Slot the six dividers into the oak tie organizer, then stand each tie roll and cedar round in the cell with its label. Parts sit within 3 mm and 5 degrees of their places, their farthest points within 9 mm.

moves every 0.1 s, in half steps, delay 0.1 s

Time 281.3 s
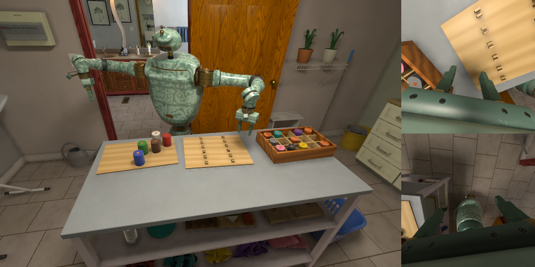C532 R323618543500600500451500587110e322582613 L559639472502600500417501555050e588586538

L392500495
L390500496
L390500496
L392500495
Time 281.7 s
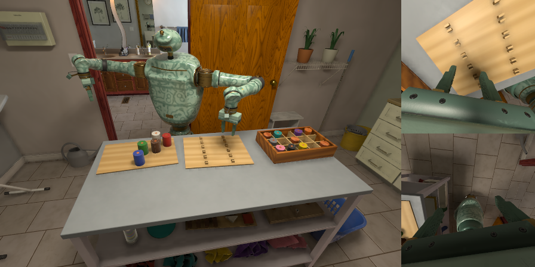C532 R323618543500600500451500587110e322582613 L536639471502600500417501555050e584584524

L395500497
L393498497
L392498495e450496415
L394500495e442490417
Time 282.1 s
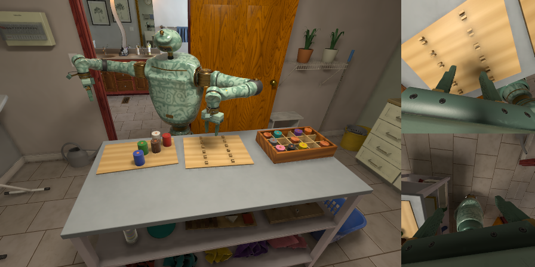C532 R323618542500600500451500587110e322582613 L513639470501600500417501555050e575584505

L394500495
L394498495
L392498495
L392498495
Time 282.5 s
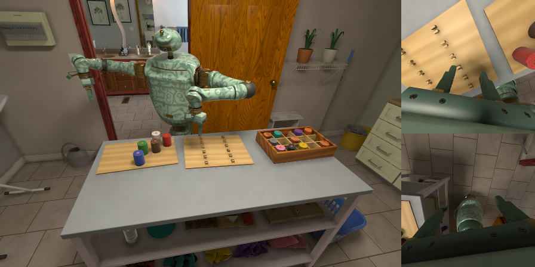C532 R323618542500600500451500587110e322582613 L490639469501600500417501555050e559582488

L395498497
L394500495
L394500495
L394500495
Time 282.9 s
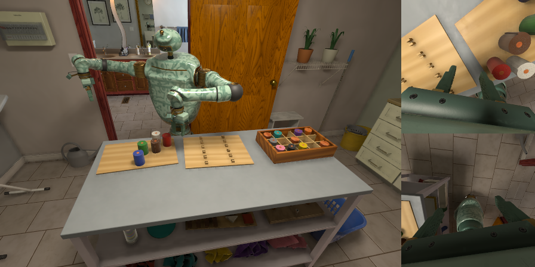C532 R323618542500600500451500587110e322582613 L467639468501600501417501555050e539581477

L394500495
L401504496
L417518496
L434532496
